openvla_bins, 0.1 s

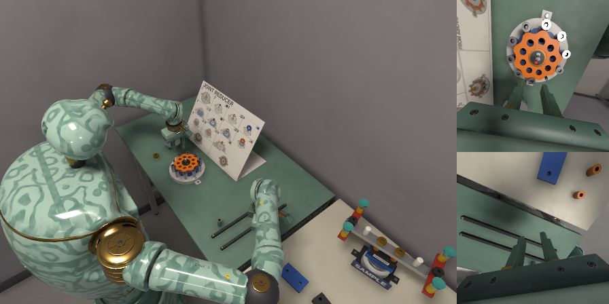R 110 266 985, 0 71 71, -30 67 -68, 30. L -222 -20 1282, 1 70 71, -80 43 -41, 33. Base. Camera 1002, 0 -71 -71

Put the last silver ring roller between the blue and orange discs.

128 128 128 128 128 128 69 138 139 115 128 128 128 76 128 128 128
